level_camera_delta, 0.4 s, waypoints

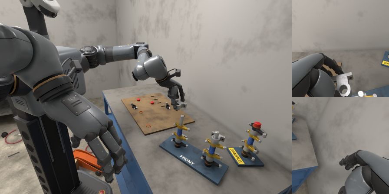R -96 255 249, 0 100 0, 90 0 -44, 96, tips 17 -13 122, 29 106 123, 6 107 125, -18 107 121. L 159 351 651, 23 94 -24, -55 -8 -83, 28, tips 17 -16 123, 26 -77 125, 6 -45 64, -14 -43 57. Base. Camera 586, 1 44 90, 100 -3 0

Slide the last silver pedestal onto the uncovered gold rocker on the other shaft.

R499500499 L517506469500497499485t504480496i498521495m500500500r500500500 B500500500
